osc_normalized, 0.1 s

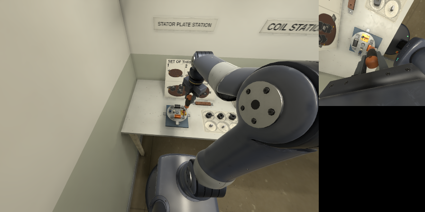R 420 32 1084, -1 0 -100, -77 -64 1, 31. Base. Head 6 53. Camera 15 161 1531, 60 6 -79, 10 -100 0

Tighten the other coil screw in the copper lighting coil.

[0.004, -0.005, 0.003, -0.007, -0.003, 0.350, 1.00, 0.000, 0.000, 0.000, 0.000, 0.000]
